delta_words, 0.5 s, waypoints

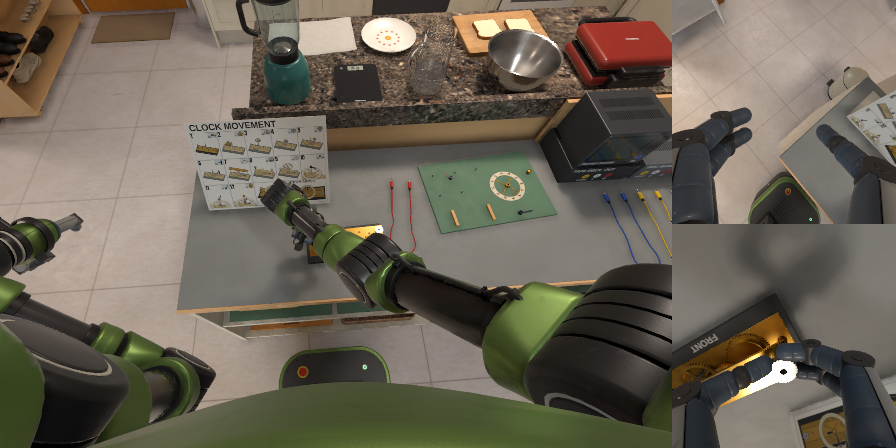R -73 913 397, -2 100 1, -96 -2 28, 9, tips 0 -18 127, 12 2 128, -12 14 131. L -556 588 251, -41 84 36, 66 0 75, 67, tips 0 43 145, 12 -41 147, -12 -41 147. Base. Camera 983, 0 90 44, 100 0 0

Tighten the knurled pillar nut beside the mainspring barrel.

R right 2 up 1 near 1 ccw 11 close 9t500508496i500499499m500481490 L right 1 up 1 near 1 tipaway 0 close 1t500500500i500500500m500500500 B500500500
